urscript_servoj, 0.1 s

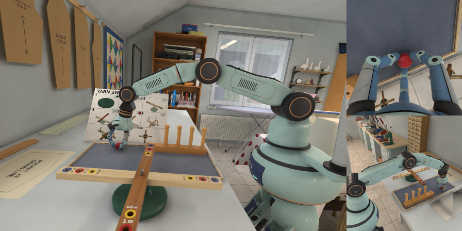R joints -1 61 49 0 53 46, 711 7 878, 17 0 -98, 70 -71 12, 24, tips 0 -19 146, 18 10 145, -18 10 146. Torso joints 295. Base. Camera 422 728 1212, 6 -97 -22, -99 -8 8
servoj([-0.0097, 1.0700, 0.8554, -0.0001, 0.9272, 0.7962])
rq_move(211)
set_thumb([0.000, -0.019, 0.146])
set_index([0.018, 0.010, 0.145])
set_middle([-0.018, 0.010, 0.146])
set_torso([0.295])
set_base([0.000, 0.000, 0.0000])

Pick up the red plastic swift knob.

servoj([-0.0098, 1.0664, 0.8569, -0.0002, 0.9291, 0.7962])
rq_move(238)
set_thumb([0.000, 0.002, 0.134])
set_index([-0.008, -0.004, 0.129])
set_middle([0.009, -0.006, 0.128])
